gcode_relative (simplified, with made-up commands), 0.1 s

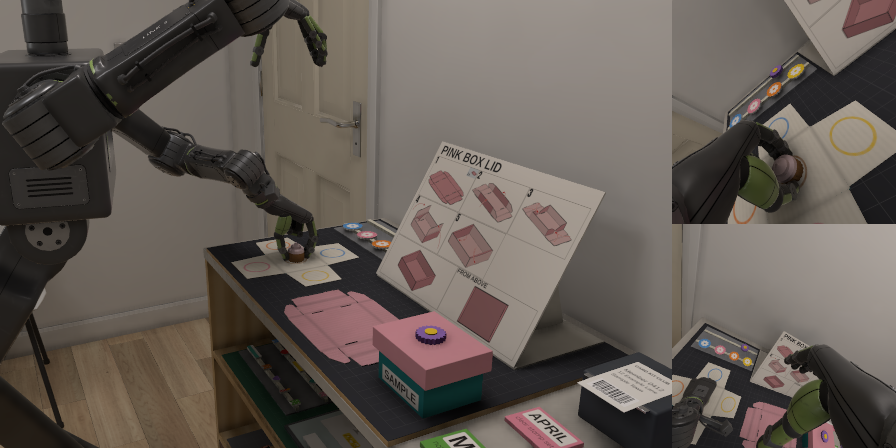R 422 62 1245, 0 0 -100, 100 0 0, 96, tips 15 -12 123, 21 106 124, 4 106 125, -13 107 122, -28 104 102. L 451 156 826, 0 0 -100, -98 -20 0, 29, tips 15 -23 124, 24 -67 125, 6 -66 125, -10 -42 58, -22 -42 52. Base. Camera 168 -1205 1362, 25 91 -32, 96 -26 0

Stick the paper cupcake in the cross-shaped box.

T2 G91 G1 X0.3 Y-0.1 Z1.0 A0.0 B0.0 C0.0 S26.8
T2 M100 (thumb) -0.5 2.5 0.0
T2 M100 (index) 0.6 -1.8 0.5
T2 M100 (middle) 0.0 -1.3 0.7
